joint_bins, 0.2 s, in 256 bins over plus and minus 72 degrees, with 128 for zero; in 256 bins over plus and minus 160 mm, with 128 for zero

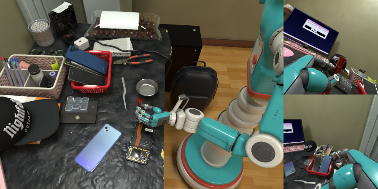R joints 84 44 -37 90 -89 71 -128, 422 -94 344, -5 79 -61, 99 10 5, 63, tips 10 -8 81, 14 69 82, 3 70 83, -8 70 80, -19 69 68. L joints -1 41 -23 101 97 45 17, 390 237 94, 93 -36 0, -35 -90 -26, 6, tips 12 -25 81, 13 -42 84, 2 -40 83, -9 -39 81, -14 -26 40. Torso joints 298. Camera 300 585 632, 15 -59 -80, -96 -27 2

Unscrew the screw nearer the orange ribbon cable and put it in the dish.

128 128 128 128 128 128 128 255 128 128 128 128 128 128 128 128 128 128 128 128 128 128 128 130 118 129 129 132 137 113 0 128 128 128 128 128 128 128 128 128 128 128 128 128 128 128 128
